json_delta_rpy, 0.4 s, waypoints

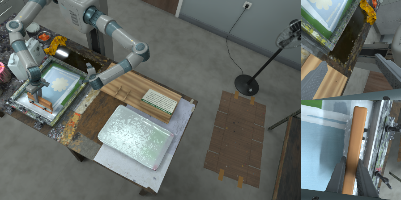R 703 197 84, 30 5 -95, 94 16 31, 22. L 362 402 246, -39 -66 -64, -32 -55 77, 110. Base. Camera 908 1150 1579, -42 -20 -88, -59 80 11

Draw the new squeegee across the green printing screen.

{"right": {"position": {"x": -64.0, "y": -12.2, "z": -13.0}, "rotation": {"roll": -1.0, "pitch": 2.6, "yaw": 0.1}, "grip": 0.00}, "left": {"position": {"x": 0.8, "y": 0.3, "z": 0.0}, "rotation": {"roll": 0.0, "pitch": 0.1, "yaw": 0.0}}, "base": {"forward": -0.1, "left": -0.1, "turn_left": 0.0}}
